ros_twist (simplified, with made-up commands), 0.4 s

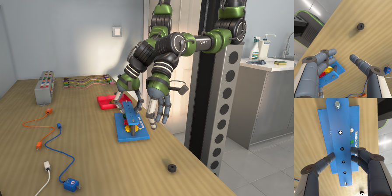R 428 139 73, -4 -1 -100, -98 19 3, 33, tips 0 -26 145, 12 25 146, -12 25 146. L 402 341 111, 0 0 -100, 80 60 0, 32, tips 0 25 145, 12 -24 146, -12 -25 147. Base. Camera 649 807 374, -38 -86 -33, -92 40 2

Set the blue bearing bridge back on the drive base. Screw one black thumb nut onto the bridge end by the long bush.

right_twist: {linear: {x: 0.000, y: 0.000, z: 0.028}, angular: {x: 0.00, y: 0.00, z: -0.01}}
right_gripper: {position: 0.039}
right_thumb: {thumb_x: 0.000, thumb_y: -0.059, thumb_z: 0.018}
right_index: {index_x: 0.000, index_y: 0.055, index_z: 0.017}
right_middle: {middle_x: 0.000, middle_y: 0.045, middle_z: 0.011}
left_twist: {linear: {x: -0.001, y: 0.009, z: 0.001}, angular: {x: 0.00, y: 0.00, z: 0.04}}
left_gripper: {position: 0.029}
left_thumb: {thumb_x: 0.000, thumb_y: -0.005, thumb_z: 0.000}
left_index: {index_x: 0.000, index_y: 0.005, index_z: 0.001}
left_middle: {middle_x: 0.000, middle_y: 0.007, middle_z: 0.001}
cmd_vel: {linear: {x: 0.000, y: 0.000}, angular: {z: 0.000}}
